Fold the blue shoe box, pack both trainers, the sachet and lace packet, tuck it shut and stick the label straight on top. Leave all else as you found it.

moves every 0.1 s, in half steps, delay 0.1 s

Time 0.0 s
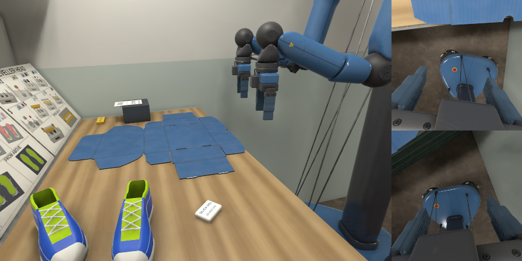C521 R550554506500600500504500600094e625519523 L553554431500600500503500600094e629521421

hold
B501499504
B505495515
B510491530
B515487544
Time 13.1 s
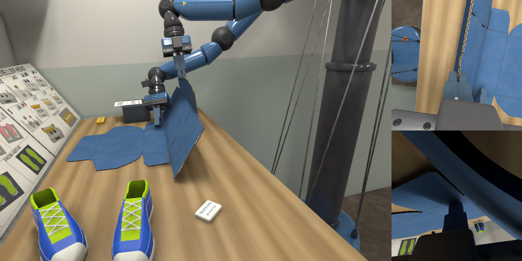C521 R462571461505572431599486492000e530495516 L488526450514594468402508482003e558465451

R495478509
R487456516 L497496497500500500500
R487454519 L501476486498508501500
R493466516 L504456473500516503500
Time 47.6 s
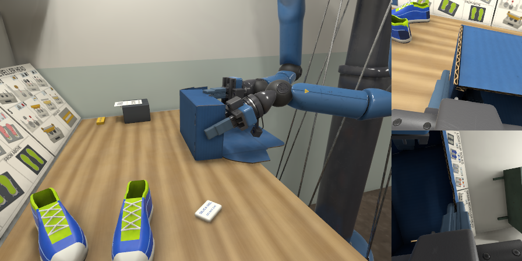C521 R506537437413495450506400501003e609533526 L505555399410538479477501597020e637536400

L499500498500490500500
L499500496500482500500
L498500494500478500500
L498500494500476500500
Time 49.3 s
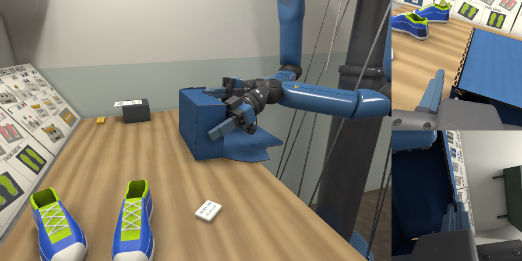C521 R506537437413494451506400501003e609533526 L505555398417538459456501590060e630536399

hold
L506498501
L535484517
L569468533502500499500
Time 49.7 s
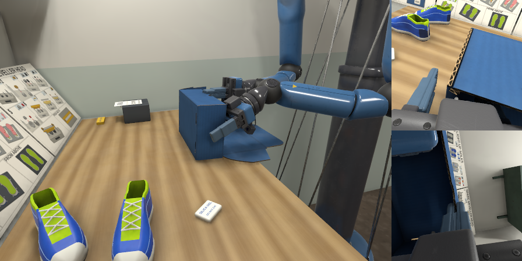C521 R506537437413494451506400501003e609533526 L506555398417538458456501590060e632536398

L586460528503502497500
L585460508506502498500
R502500499 L568468472513506494500
L550476438519510492500
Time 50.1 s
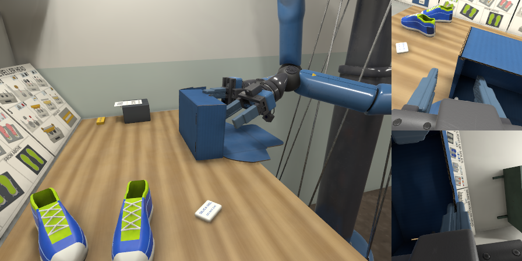C521 R506537437413494451506400501003e609533526 L524547402417541461457499590060e647532391

R498496501502502496500 L535480427519512492500
R497490500502504490500 L525482433519510492500
R497486500503504485500 L518482438518508493500
R493476498503506485500 L506488438516508492500
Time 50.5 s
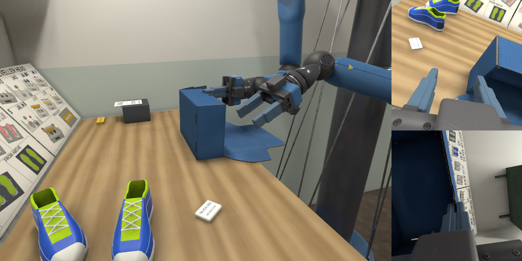C521 R506536437412500453500400500003e608533526 L531542386418551475464487592060e657529405

R491466495503510485500 L492494437518510490500
R488462492503512479500 L481496433519512489500
R475472482503516472500 L464500426521512488500
R463486474503522463500 L449504420523512486500
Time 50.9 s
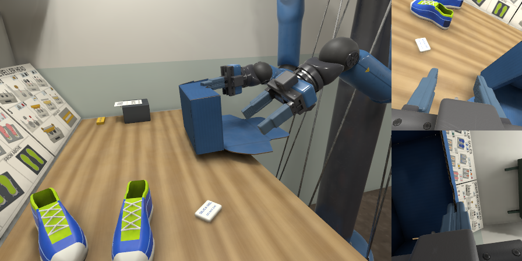C521 R504529436409515460485401498003e602536520 L529541372421560489470477592060e637535413

R454494470502526459500 L442508418523512484500
R454498473500528456500 L441510419523512484500
R452506480494538455500 L439508421523512484500
R452512486490548454500 L440506422523512484500
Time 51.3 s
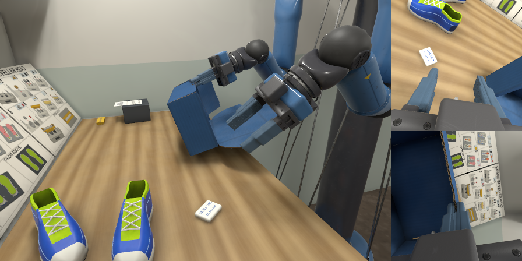C521 R494528430412543479455411504003e585536497 L516543354428569509475463590060e610536393

R451516488486552452500 L440504422523512484500
R454518489484552453500 L442506421523512484500
R464520491481552459500 L442506421521512485500
R475522498479552465500 L443504425521510485500
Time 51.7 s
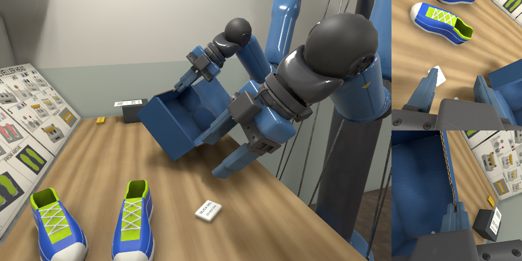C521 R483532427430571504435433536003e567528476 L502544336439574528479450584060e589526371

R485522504480548475500 L452502436518508487500
R495520507480540483500 L461502447515508490500
R498520507480538485500 L465502451512508490500
R497522505477544485500 L476502465509504492500
